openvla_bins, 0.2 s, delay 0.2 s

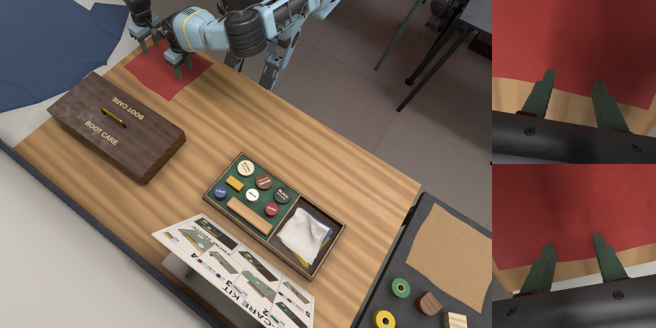R -377 -463 1215, -6 42 91, -62 69 -36, 45. L -237 -354 1173, -6 42 91, 62 -69 36, 45. Base. Camera 969, 6 -42 -91

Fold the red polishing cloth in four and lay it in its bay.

128 128 131 128 128 128 105 128 130 132 128 128 128 105 128 128 128
